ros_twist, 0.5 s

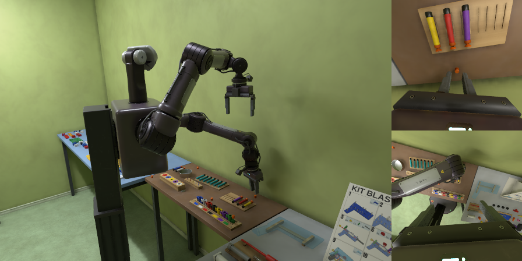R 503 0 487, 0 0 -100, 57 -82 0, 110. L 619 59 48, 15 4 -99, -10 99 3, 26. Base. Camera -94 -1100 741, 32 91 -26, 94 -34 -5

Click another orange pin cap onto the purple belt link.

right_twist: {linear: {x: 0.000, y: 0.000, z: 0.000}, angular: {x: 0.00, y: 0.00, z: 0.00}}
right_gripper: {position: 0.110}
left_twist: {linear: {x: 0.001, y: 0.000, z: -0.006}, angular: {x: 0.00, y: 0.00, z: 0.00}}
left_gripper: {position: 0.026}
cmd_vel: {linear: {x: 0.000, y: 0.000}, angular: {z: 0.000}}
